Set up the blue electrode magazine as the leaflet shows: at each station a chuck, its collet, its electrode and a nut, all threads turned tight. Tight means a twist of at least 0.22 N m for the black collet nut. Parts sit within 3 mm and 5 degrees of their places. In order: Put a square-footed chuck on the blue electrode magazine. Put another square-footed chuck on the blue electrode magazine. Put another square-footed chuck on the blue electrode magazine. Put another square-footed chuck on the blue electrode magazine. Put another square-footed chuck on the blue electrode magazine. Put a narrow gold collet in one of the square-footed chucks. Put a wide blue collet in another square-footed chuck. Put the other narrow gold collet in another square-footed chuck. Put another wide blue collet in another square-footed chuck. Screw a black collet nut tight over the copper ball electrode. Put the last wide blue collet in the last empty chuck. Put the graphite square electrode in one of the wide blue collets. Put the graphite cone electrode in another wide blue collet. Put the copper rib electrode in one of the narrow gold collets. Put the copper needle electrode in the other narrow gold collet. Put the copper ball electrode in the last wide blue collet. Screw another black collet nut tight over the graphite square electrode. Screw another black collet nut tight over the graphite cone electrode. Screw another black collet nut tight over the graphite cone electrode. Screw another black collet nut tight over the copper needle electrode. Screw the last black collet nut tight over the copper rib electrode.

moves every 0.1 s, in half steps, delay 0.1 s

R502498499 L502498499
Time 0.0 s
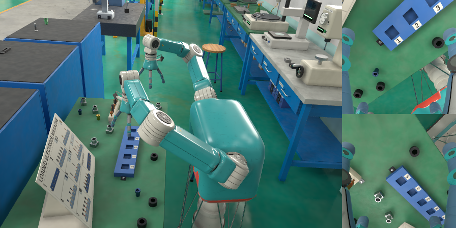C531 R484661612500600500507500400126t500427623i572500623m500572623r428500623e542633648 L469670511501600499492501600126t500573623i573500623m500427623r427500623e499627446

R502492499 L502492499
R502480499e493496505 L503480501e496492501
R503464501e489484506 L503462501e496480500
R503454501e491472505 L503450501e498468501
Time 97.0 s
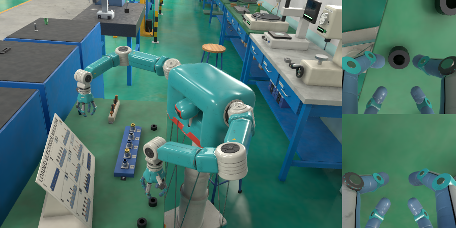C531 R397708601500600500599500490037t500475623i525500623m500525623r475500623e444643654 L499714460501600500460500408050t500531623i532500623m500469623r469500623e559640424

R430496608
R441508593
R456522570499500503500
R476522537
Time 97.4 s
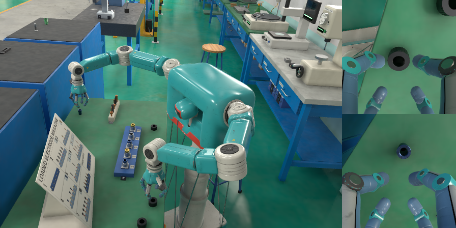C531 R382708624501600500599499490037t500475623i525500623m500525623r475500623e445644656 L499715460501600500460500408050t500531623i532500623m500469623r469500623e559640424

R492512512
hold
hold
hold
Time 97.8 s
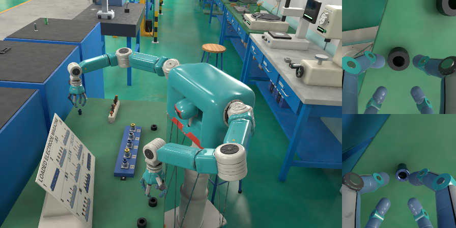C531 R379712628500600499599500490037t500475623i525500623m500525623r475500623e445647655 L499715460501600500460500408050t500531623i532500623m500469623r469500623e559640424

R504524505 L503522501
R506546511 L504546499
R505544507 L502552499
R503528501 L500544500e489522504
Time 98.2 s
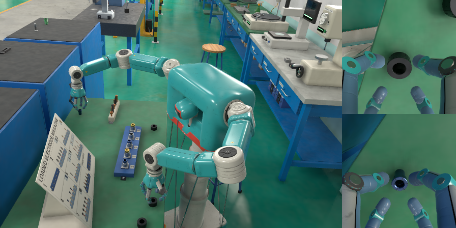C531 R379719630500600499599500490037t500475623i525500623m500525623r475500623e445649656 L500721460501600500460500408050t500531623i532500623m500469623r469500623e558643424

R503516501 L503530501e491510504
R503510501 L503514501e496506501
hold
R500498500 L500498500
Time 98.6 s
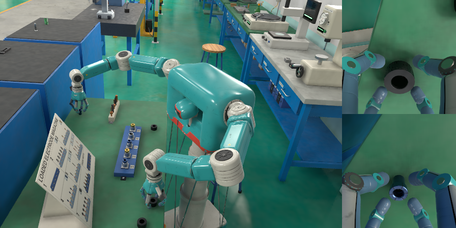C531 R379723629500600499599500490037t500475623i525500623m500525623r475500623e445651655 L500727460501600500460500408050t500531623i532500623m500469623r469500623e557646425

hold
hold
R503498501500498500500t500503500i497500500m500496500r504500500 L503498501500498500500t500496500i497500500m500504500r504500500
Rt500511500i489500500m500488500r512500500 Lt500488500i489500500m500512500r512500500
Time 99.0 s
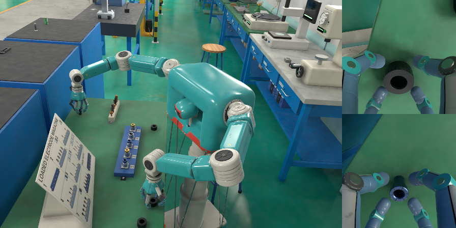C531 R379723630500600499599500490037t500475623i525500623m500525623r475500623e445651655 L499728460501600500460500408049t500531623i532500623m500469623r469500623e557646425

Rt500511500i489500500m500488500 L503496501500498500500
Rt500503499i495500498m500494498r505500498 Lt500495500i490500501m500505500r506500500
Rt500513493i480500489m500480489r520500489 Li496500501r501500500
Rt500522486i469500478m500468477r531500477 L500496500t500492497i493500497m500510496r511500496
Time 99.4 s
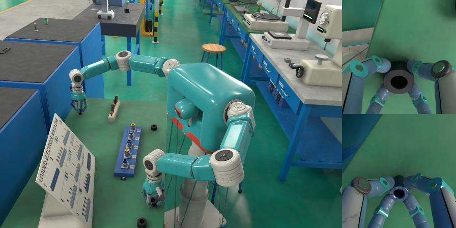C531 R379723630500600499600500491020t500483623i517500623m500516623r483500623e445651655 L500727460501600500461500408034t500523624i523500624m500476624r476500624e557646425

Rt500525484i467500476m500467475r534500475 L500486500t500481491i478500487m500526487r526500486
R500494500t500521487i472500481m500471480r529500480 L498470501500498500500t500480490i475500485m500528485r529500484
R500484500i472500481 L485444493500480500500t500483492i479500489m500524488r524500487
R506470498 L468424482500460500500t500484492i481500490m500522489r523500488
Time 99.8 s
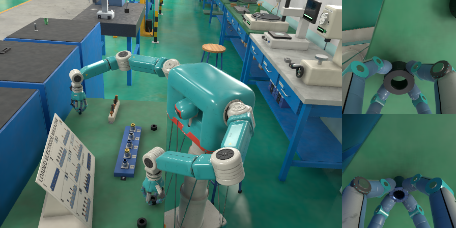C531 R379722629500600500600500491016t500485622i515500621m500514622r485500622e445651655 L499723459501600500463500407030t500521623i521500622m500478623r478500623e557645424

R521444488500494500500m500471479 L451416474500440500500t500483492i479500489m500524488r525500487
R541422474500490500500 L442414471500426500500t500482490i477500487m500526486r526500485
R562424455500484500500 L437414468501422502500t500481490i476500486m500527485r528500484
R581444442500478500500t500522485i470500478m500469477r531500477e519458527 L439420470501424502500r527500485
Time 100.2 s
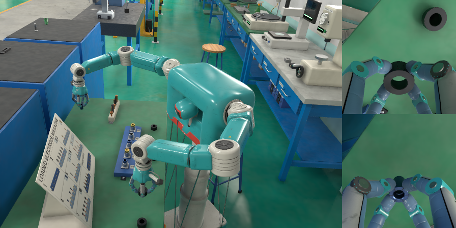C531 R385710625499600499600501496016t500485622i515500621m500514622r485500622e447645659 L488706454501600500510500401030t500521623i521500622m500478623r478500623e554638426

R592468433500472500500t500525483i467500474m500466473r534500473e517468521 L450436474500438500500
R598484431499470498500t500527479i464500469m500463468r537500468e512482515 L463452482500454500500
R602490429499470498500t500528478i463500467m500462466r538500466e503492503 L482472492500476500500
R601492427499472498500e499492496
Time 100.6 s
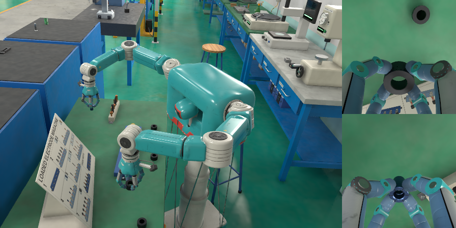C531 R405704610500600500599501516015t500486621i515500621m500514622r486500621e451638664 L477694448501600501550500413029t500521623i521500622m500478623r478500623e548633430

R601492427499472498500t500526481i465500471m500464469r536500470
R599490428500470500500i464500470m500463468r536500469
R599492428500470500500i465500471m500464469r536500470 L500498500
R599492428499470498500t500521487i471499480m500470479r530499479
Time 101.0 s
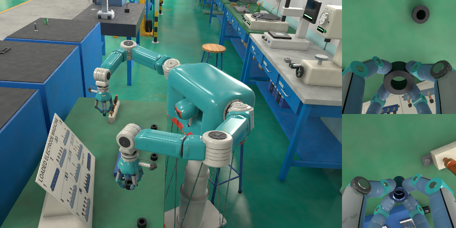C531 R426703594499600500593501538015t500486621i515500621m500514622r486500621e450637662 L477694448501600501550500414029t500521623i521500622m500478623r478500623e547633430

R599492428499472498500t500520488i472499481m500471480r529499480
R599490428500472500500
R599492428500470500500t500520487m500471479 L503496501
R596496431500472500500
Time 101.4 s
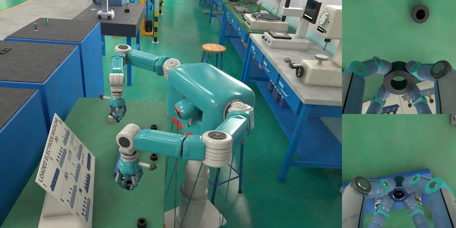C531 R447702578500600500582501557016t500485622i515500621m500514622r486500622e443640652 L477694448501600501550500414029t500521623i521500622m500478623r478500623e547633430

R582508441499476498500e474518416
R563520457499482498500
R534520476500490500500
R512512493
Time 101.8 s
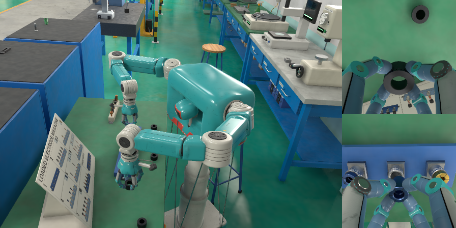C531 R462705566500600500572500569016t500485622i515500621m500514622r486500622e438645635 L477694448501600501550500414029t500521623i521500622m500478623r478500623e547633430

R503504501
hold
hold
hold
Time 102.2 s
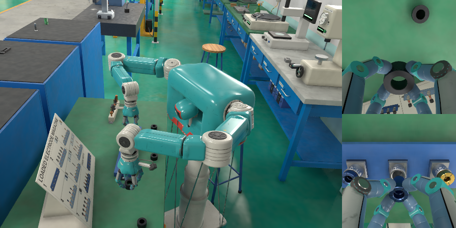C531 R463706566500600500572500570016t500485622i515500621m500514622r486500622e437646633 L477694448501600501550500414029t500521623i521500622m500478623r478500623e547633430

R502502499
R502506499
R502508499
R502508499 Lm499527485
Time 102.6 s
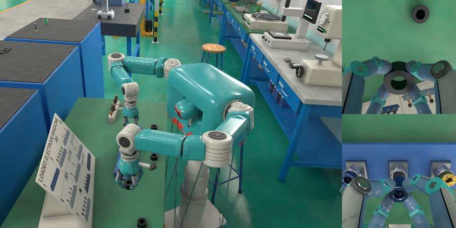C531 R463707565500600500572500570016t500485622i515500621m500514622r486500622e437647632 L477694448501600501550500414029t500521623i521500622m500478623r478500623e547633430

R502508499 Lm499527485
R502508499 Lm499527485
R503508501 Lm499527485
R503508501 Lm499527485
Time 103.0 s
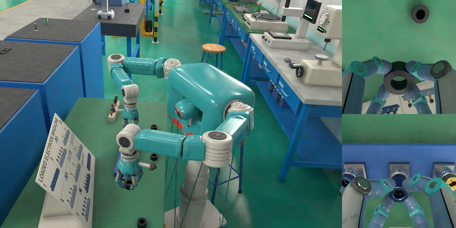C531 R463710565500600500572500570016t500485622i515500621m500514622r486500622e437648632 L477694448501600501550500414029t500521623i521500622m500478623r478500623e547633430

R503508501 Lm499527485
R500508500 Lm498527485
R500510500 Lm498527485
R503510501 Lm498527485
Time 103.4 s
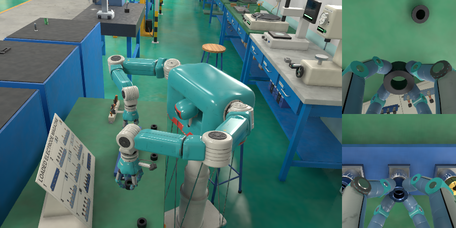C531 R463712565500600500572500570016t500485622i515500621m500514622r486500622e437650632 L477694448501600501550500414029t500521623i521500622m500478623r478500623e547633430

R503508501t500521486i472499480r529499479 Lm498527485
R503508501i472499481r529499480 Lm498527485
R503508501i472499481r529499480 Lm498527485
R501506502i472499481r529499480 Lm498527485
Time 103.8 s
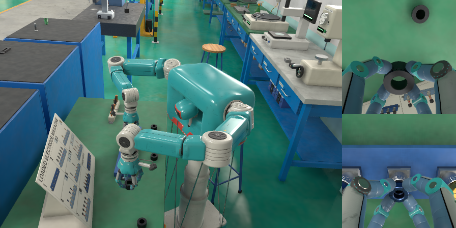C531 R463715565500600500572500570016t500485621i515500621m500514622r486500622e437652632 L477694448501600501550500414029t500521623i521500622m500478623r478500623e547633430

R500502500i472499481r529499480 Lm498527485
Ri472499481r529499480 Lm498527485
Rt500524484i468499477m500467475r533499475 Lm498527485
Rt500526481i465499472m500464471r535499471 Lm498527485
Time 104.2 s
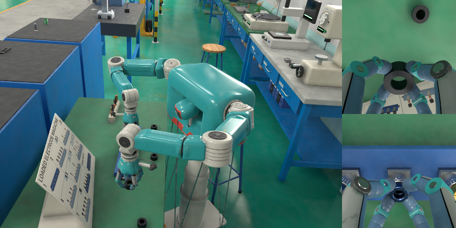C531 R463716565500600500572500570016t500485621i515500621m500515622r486500622e437652632 L477694448501600501550500414029t500521623i521500622m500478623r478500623e547633430

Rt500522486i470499479m500470478r530499478 Lm498527485
Rt500508496i489500494m500488494r512500494 Lm498527485
R500500500500502500500t500499500i501500500m500501500r499500500 Lm498527485
Rt500498500i502500500m500502500r498500500 Lm498527485
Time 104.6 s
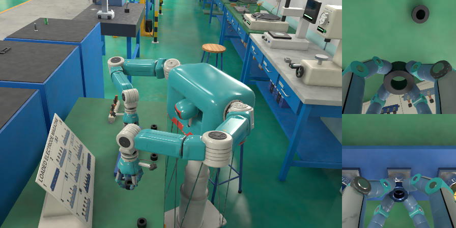C531 R463716565500600500572500570017t500485622i515500622m500515622r485500622e437652632 L477694448501600501550500414029t500521623i521500622m500478623r478500623e547633430

R503496501t500497500i503500500m500503500r497500500 Lm498527485
R503476501t500496500i504500500m500503500r496500500 Lm498527485
R498454507m500503500 Lm498527485
R483446534500504500500m500504500r496500500 Lm498527485
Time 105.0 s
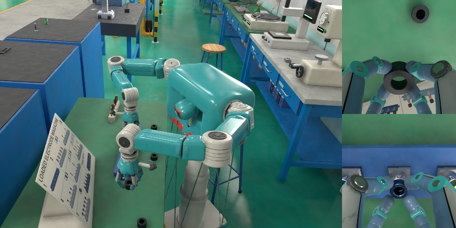C531 R463713565500600500572500569024t500481622i519500622m500518622r481500622e437651632 L477694448501600501550500414029t500521623i521500622m500478623r478500623e547633430

R465452567500508500500t500498501i503500501m500504501r497500501 Lm498527485
R449464590500512500500t500497501i503500501r497500501 Li475500486m498527485
R443478603500516500500m500503501e552454619 Lm498527485
R442484606500516500500r498500500e563452615 Lm498527485
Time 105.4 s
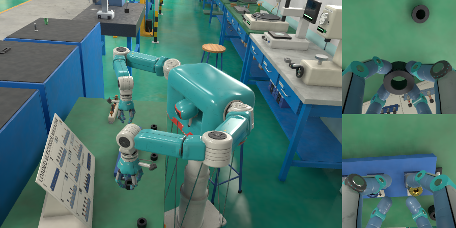C531 R454704580500600500577500564031t500478623i522500623m500522623r478500623e442643648 L477694448501600501550500414029t500521623i521500622m500478623r478500623e547633430

R442484606500516500500e570452600 Lm498527485
R439484604500516500500r499500500 Lm498527485
R440486606500516500500 Lm497527485
R440488606500516500500 Lm497527485
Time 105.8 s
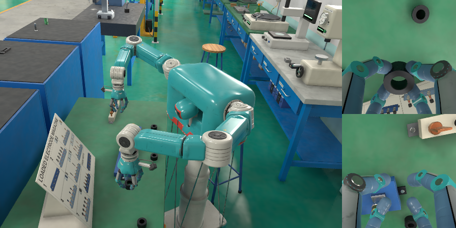C531 R441701603500600499584500554033t500477623i523500623m500523623r477500623e456632670 L477694448501600501550500414029t500521623i521500622m500478623r478500623e547633430

R442492601500516500500 Lm497527485
R452506587500514500500 Lm497527485
R463520565501512502500 Lm497527485
R480522538 Lm497527485
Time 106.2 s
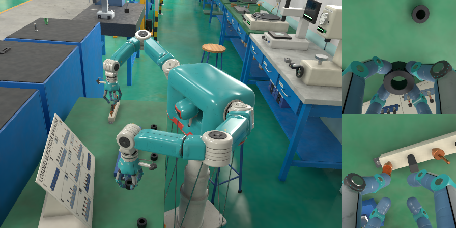C531 R430701624501600499590500544033t500477623i523500623m500524623r476500623e469626680 L477694448501600501550500414029t500521623i521500622m500478623r478500623e547633430

R494514513 Lm497527485
Lm497527485
Lm497527485
R502498499 Lm497527485
R502498499 Lm497527485
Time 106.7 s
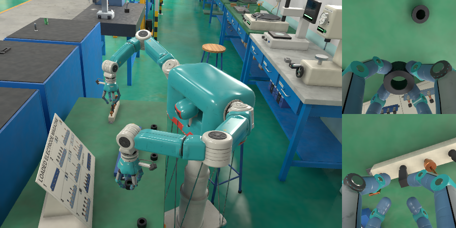C531 R428704627500600500590500543033t500477623i523500623m500524623r476500623e470626681 L477694448501600501550500414029t500521623i521500622m500478623r478500623e547633430

Lm497527485
Lm497527485
Lm497527485
R502498499 Lm497527485
Lm497527485
Lm497527485
Lm497527485
Lm497527485
R501500504500482500500 Lm497527485
R501504508500452500500 Lm497527485
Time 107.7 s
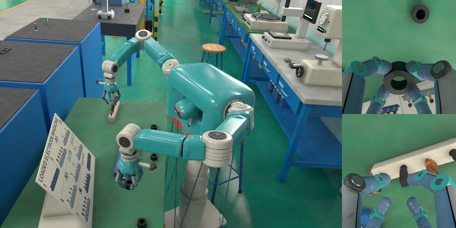C531 R428704627500600500590500543033t500477623i523500623m500524623r476500623e470626680 L477694448501600501550500414029t500521623i521500622m500478623r478500623e547633430

R502506510500430500500 Lm497527485
R502506510498422501500 Lt499482491m497527485r527499485
R503522507498438501500 Lt499482491m497527485r527499485
R504552505500470500500 Lt499482491m497527485r527499485
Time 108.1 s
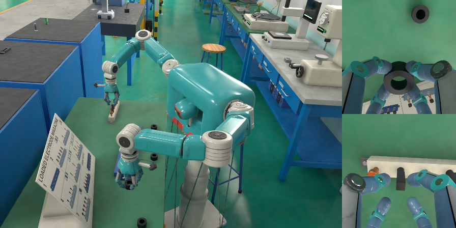C531 R428706628500600500562500578033t500477623i523500623m500524623r476500623e470626681 L477694448501600501550500414029t500521623i521500622m500478623r478500623e547633430

R503558503500492500500 Lm496527485r527499485
R501536502 Lt499482491m496527485r527499485
R500512500 Lt499482491m496527485r527499485
Lt499482491m496527485r527499485
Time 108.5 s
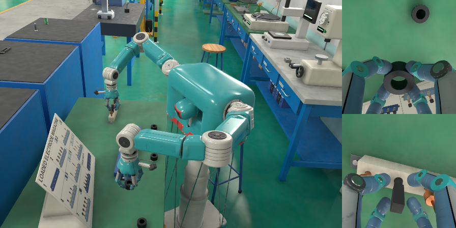C531 R428716629501600500551500586033t500477623i523500623m500524623r476500623e468630680 L477694448501600501550500414029t500521623i521500622m500478623r478500623e547633430

Lt499482491i476499486m496527485r527499485
Lt499482491i476499486m496527485r527499485
Lt499482491i476499486m496527485r527499485
Rt500508500i493500500m500491500r508500500 Lt499482491m496527485r527499485
R503498501500502500500t500512500i489500500m500488500r512500500 Lt499482491m496527485
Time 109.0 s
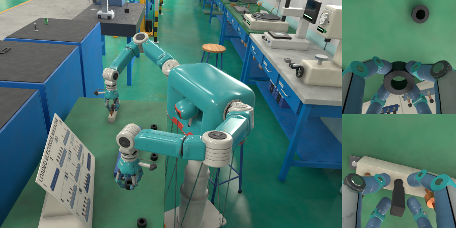C531 R428717629500600500551500586033t500477623i523500623m500523623r476500623e468630680 L477694448501600501550500414029t500521623i521500622m500478623r478500623e547633430

Rt500512500i489500500m500487500r512500500 Lt499482491m496527485
Rt500504498i494500498m500493497r506500497 Lt499482491m496527485
Rt500514492i479500488m500478487r521500488 Lt499482491m496527485
Rt500524483i467500474m500466473r533500474 Lt499482491i476499486m496527485
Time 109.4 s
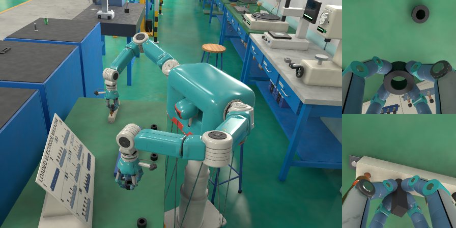C531 R429717629501600500552500585011t500488622i513500622m500512623r488500622e468630680 L477694448501600501550500414029t500521623i521500622m500478623r478500623e547633430

R500488500t500528479i464500468m500464467r535500469 Lt499482491i476499486m496527485
R500474500t500527478i464500467m500464466r535500468 Lt499482491i476499486m496527485
R503454501t500526479i465500468m500465467r534500469 Lt499482491i476499486m496527485r528499484
R503436501t500526480i466500470m500465469r534500470 Lt499482491i476499486m496527485r528499484
